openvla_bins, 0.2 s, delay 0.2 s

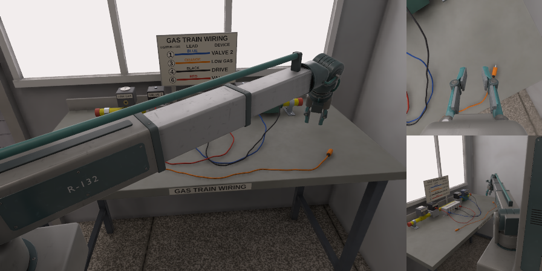R 385 -57 926, 20 55 81, 92 19 -36, 32. Base. Camera 558, -3 -86 -51

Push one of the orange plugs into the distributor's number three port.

143 153 129 129 142 135 85 128 128 128
